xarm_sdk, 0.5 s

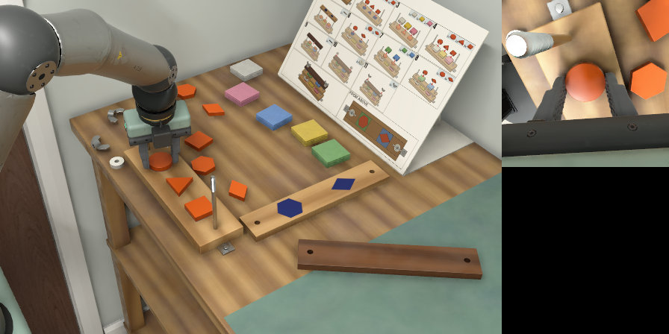R 469 143 857, 4 17 -99, 97 -26 0, 45. Camera 90 -766 1662, 41 64 -65, 84 -54 0
arm.set_servo_cartesian([469.1, 143.1, 857.0, -179.8, -9.8, 75.2])
arm.set_gripper_position(344)

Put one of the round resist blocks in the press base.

arm.set_servo_cartesian([468.8, 143.2, 857.1, -179.9, -9.8, 75.2])
arm.set_gripper_position(429)
